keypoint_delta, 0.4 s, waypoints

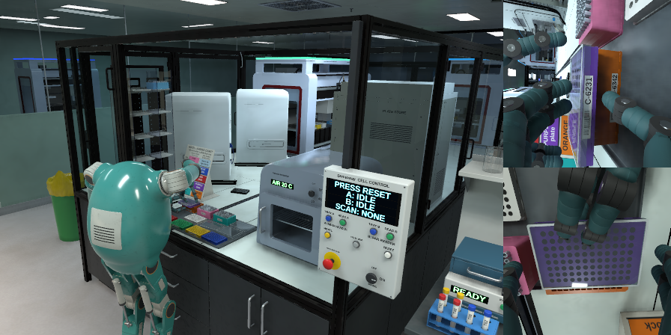R -408 848 2324, 0 100 0, -76 0 65, 126, tips 0 -77 145, 12 76 145, -12 76 145. L -434 879 2287, 86 24 45, -17 97 -19, 31, tips 0 24 146, 12 -23 146, -12 -23 146. Base. Camera 938, 0 26 96, 100 -1 0

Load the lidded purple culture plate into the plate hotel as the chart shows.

R555481458499500501499499501t500497498i500502498m500503499 L505501506500496501499505499t500500501i500501500m500501500 B500500500
